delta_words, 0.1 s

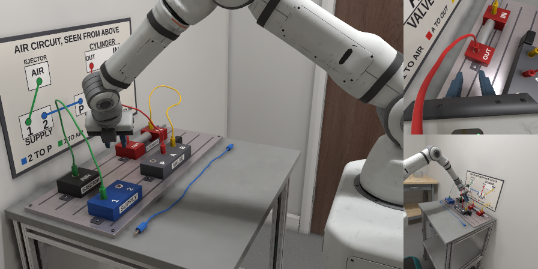R -233 413 976, -4 80 60, 100 1 6, 32. Base. Camera 495, 0 37 93, 100 1 0

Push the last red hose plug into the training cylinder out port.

R right 10 up 8 near 34 tipnear 10 cw 3 tipleft 2 B500500500
